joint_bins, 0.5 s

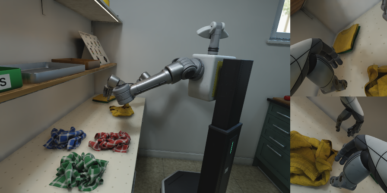R joints 88 17 -102 85 45 -31 66, 642 214 918, 6 8 -99, 59 80 10, 40, tips 14 23 134, 25 79 135, 6 79 136, -12 79 131. L joints 33 57 -38 97 37 -47 25, 740 381 919, 25 8 -96, -93 31 -21, 39, tips 14 -23 134, 25 -78 135, 6 -78 135, -12 -79 131. Torso joints 752. Base. Camera -473 1036 1313, 72 -64 -26, -65 -75 7

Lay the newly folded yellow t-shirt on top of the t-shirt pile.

131 116 128 121 138 122 129 73 129 132 128 128 125 128 128 124 128 128 124 128 131 134 122 128 151 130 113 122 127 132 128 128 124 128 128 124 128 128 123 128 128 128 128 128
